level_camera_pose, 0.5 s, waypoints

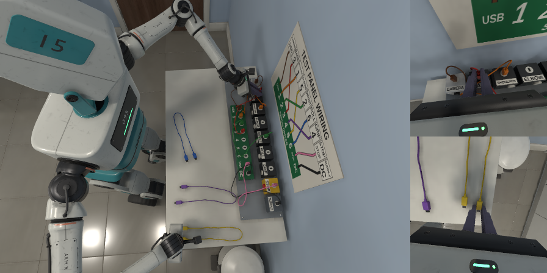R -104 1054 -74, 0 100 0, 0 0 -100, 15. L 282 980 617, 70 71 5, 7 0 -100, 11. Base. Camera 1069, 1 93 36, 100 -1 0
R474764232500600500500500400015 L571745404570571505507500400011 B500500500

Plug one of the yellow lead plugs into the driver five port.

R474764232500600500500500400000 L574743408571571505507500400000
